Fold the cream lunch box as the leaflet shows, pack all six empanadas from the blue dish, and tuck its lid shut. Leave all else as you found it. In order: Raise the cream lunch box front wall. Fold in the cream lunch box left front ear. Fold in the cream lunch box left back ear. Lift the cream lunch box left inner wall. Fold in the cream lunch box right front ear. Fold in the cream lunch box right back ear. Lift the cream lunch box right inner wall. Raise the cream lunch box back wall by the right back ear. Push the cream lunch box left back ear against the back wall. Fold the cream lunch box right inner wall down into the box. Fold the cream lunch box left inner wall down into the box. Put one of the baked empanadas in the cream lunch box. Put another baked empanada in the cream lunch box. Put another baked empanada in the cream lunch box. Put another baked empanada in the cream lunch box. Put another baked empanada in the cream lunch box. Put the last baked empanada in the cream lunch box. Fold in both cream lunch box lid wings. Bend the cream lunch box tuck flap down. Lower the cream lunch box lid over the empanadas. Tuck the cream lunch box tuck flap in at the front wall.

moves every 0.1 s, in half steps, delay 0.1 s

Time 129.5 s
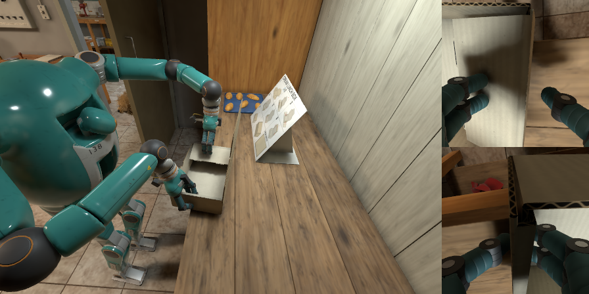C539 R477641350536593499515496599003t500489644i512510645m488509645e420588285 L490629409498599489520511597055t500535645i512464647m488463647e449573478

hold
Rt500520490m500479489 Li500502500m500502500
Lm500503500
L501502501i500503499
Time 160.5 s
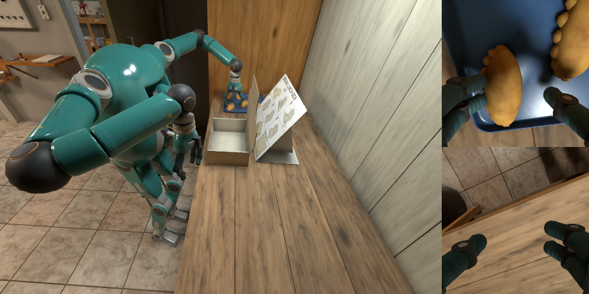C539 R477611361501600500540499592058t500462645i512537647m488537647e419564314 L523640535500600500596500473058t500538645i512464646m488463647e467557579

hold
L500500500
L500502500t500496500i500504500m500504500
L497508500t500495500i500505500m500505500
L493514502t500495500m500501500
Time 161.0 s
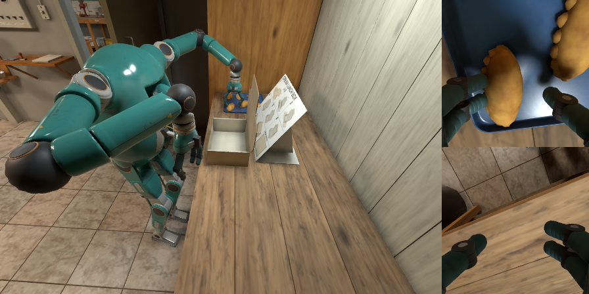C539 R476611361501600500540499592058t500462645i512537647m488537647e419564314 L522641535500600500596500473052t500535646i512466646m488465647e467557579

L492518503t500495500i500505500m500499500
L493516502t500495500i500505500
L496510502t500495500i500499500
Lt500495500
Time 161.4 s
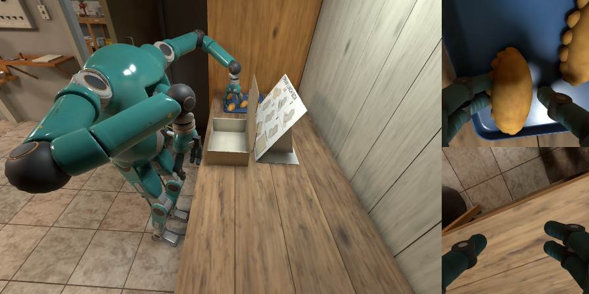C539 R476611361501600500540499592058t500462645i512537647m488537647e419564314 L521643535501600500596499473046t500530646i512470646m488465647e466557579

Lt500495500
Lt500495500
Lt500495500
Lt500495500
Lt500495500
Lt500495500
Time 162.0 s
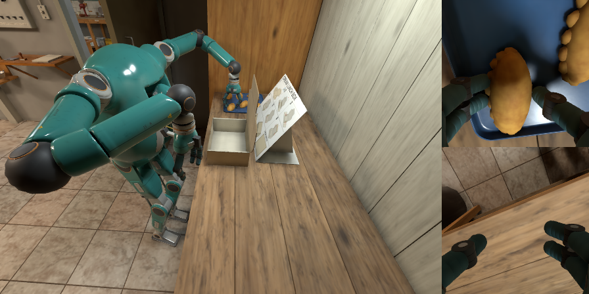C539 R476611361501600500540499592058t500462645i512537647m488537647e419564314 L522643535501600499596499473042t500525646i512467646m488464647e466557579

Lt500494500
Lt500499499
Lt500496499i500503500m500503500
Lt500493497i500506499m500506499
Lt500493498m500505499
hold
